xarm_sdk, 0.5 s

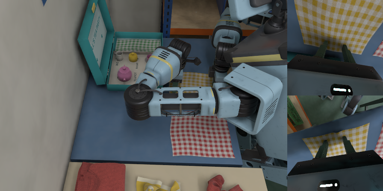R 276 75 13, 0 0 -100, -67 74 0, 47. L 411 194 13, 1 1 -100, -66 75 0, 48. Base. Camera -137 907 948, 48 -46 -75, -69 -72 0
right.set_servo_cartesian([275.9, 74.6, 13.2, -180.0, 0.2, -138.0])
right.set_gripper_position(366)
left.set_servo_cartesian([411.1, 194.0, 13.2, -180.0, 0.7, -138.4])
left.set_gripper_position(368)
base.move(0.0, 0.0, 0.0)

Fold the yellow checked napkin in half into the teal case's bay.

right.set_servo_cartesian([276.0, 74.6, 10.2, -180.0, 0.0, -138.0])
right.set_gripper_position(293)
left.set_servo_cartesian([411.1, 194.0, 10.2, -180.0, 0.7, -138.6])
left.set_gripper_position(294)
base.move(-0.1, 0.0, 0.0)
